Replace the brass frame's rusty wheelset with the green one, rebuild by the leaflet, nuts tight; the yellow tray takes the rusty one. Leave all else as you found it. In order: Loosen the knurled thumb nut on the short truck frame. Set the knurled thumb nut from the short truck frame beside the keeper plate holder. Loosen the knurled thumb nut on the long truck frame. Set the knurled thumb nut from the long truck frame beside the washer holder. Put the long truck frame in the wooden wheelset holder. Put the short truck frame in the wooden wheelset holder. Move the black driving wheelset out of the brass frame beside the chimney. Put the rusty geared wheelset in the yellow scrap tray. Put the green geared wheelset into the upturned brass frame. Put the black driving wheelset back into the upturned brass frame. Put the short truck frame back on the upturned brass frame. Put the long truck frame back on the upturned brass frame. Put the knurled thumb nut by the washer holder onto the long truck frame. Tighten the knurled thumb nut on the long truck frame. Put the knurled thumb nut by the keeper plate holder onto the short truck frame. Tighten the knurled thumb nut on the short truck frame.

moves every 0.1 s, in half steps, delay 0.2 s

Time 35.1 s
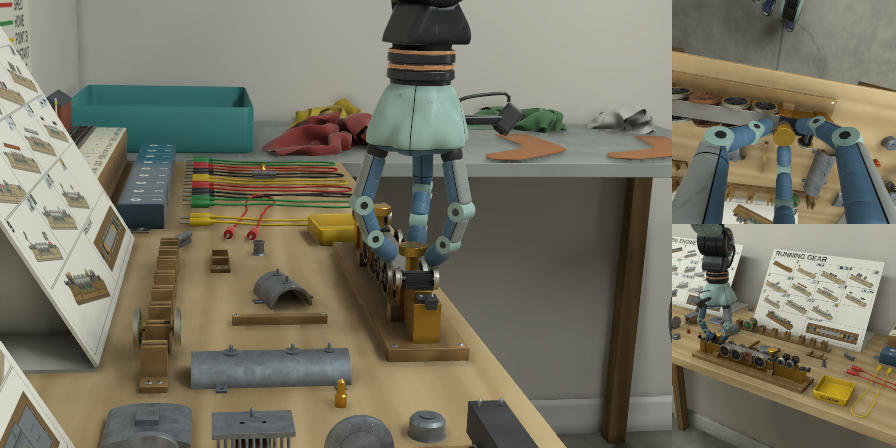C514 R521561463500600501459501409030t500477647i521512647m480512647e576436488

R500500500500610500500
R500500500500610500500
R500500500500610500500
R500500500500612500500
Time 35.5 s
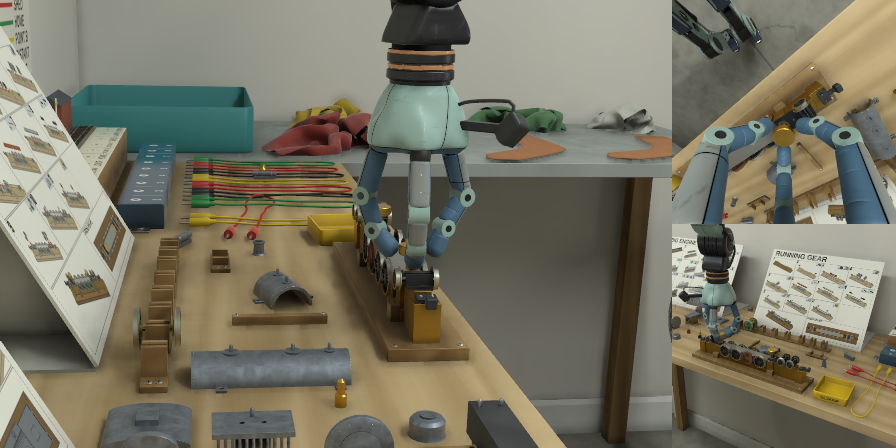C514 R521561463501600500405501468030t500477647i521512647m480512647e576436489

R500500500500610500500
R500500500502610501500
R500500500502610501500
R500500500499610502500
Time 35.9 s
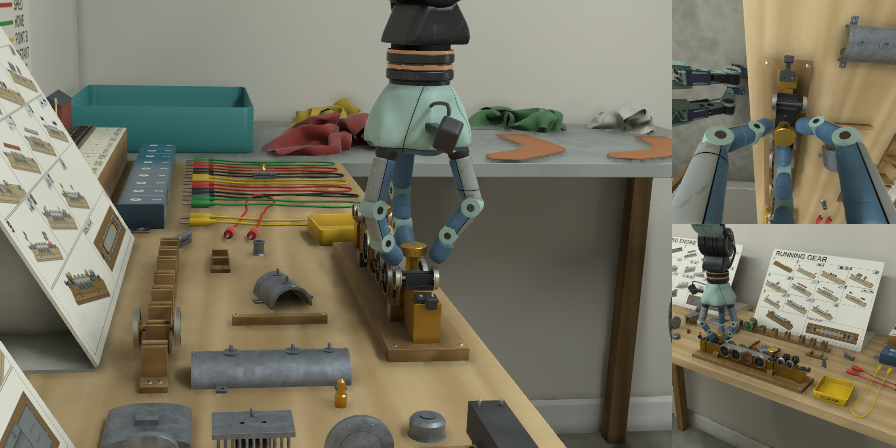C514 R521561463501600501414500550030t500477647i521512647m480512647e576436488

R500500500499612502500
R500500500500610500500
R500500500500610500500
R500500500500608500500
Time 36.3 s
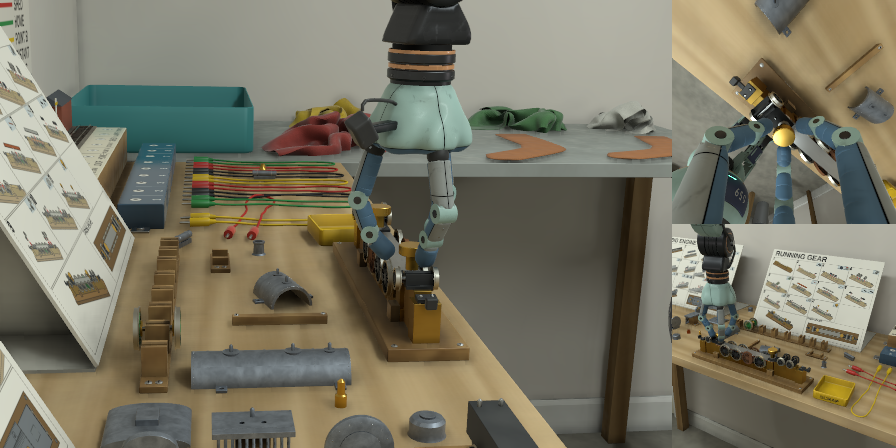C514 R521561463500600500480500598030t500477647i521512647m480512647e576436489

R500500500500608500500
R500500500500608500500
R500500500500602500500
R500500500500564500500
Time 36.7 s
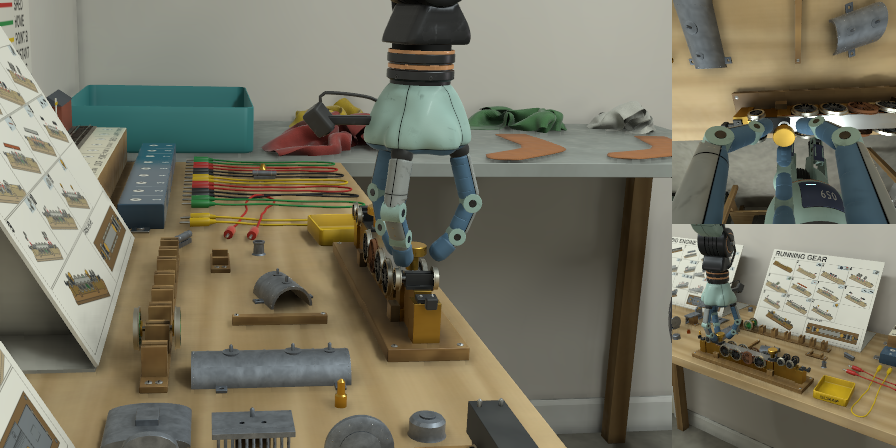C514 R521561463500600500558500581030t500477647i521512647m480512647e576436489

R500500500500522500500
hold
hold
hold
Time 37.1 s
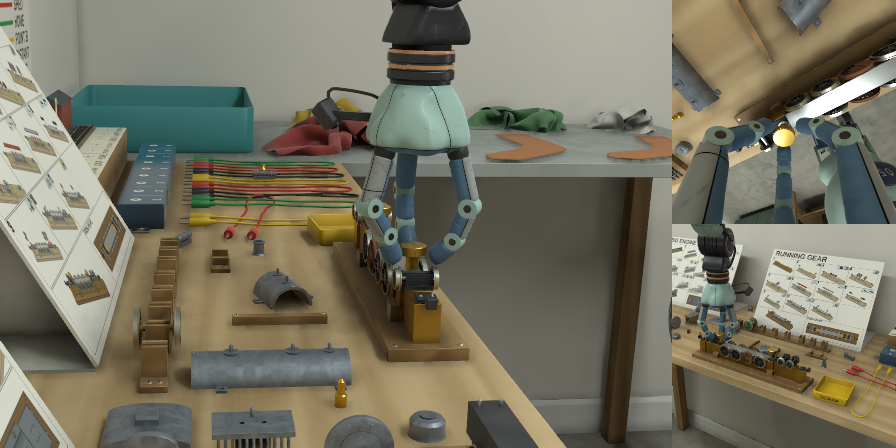C514 R521561463500600500579500561030t500477647i521512647m480512647e576436489

hold
R500502500
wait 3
R500500500500498500500t500505500i495497500m504497500
hold
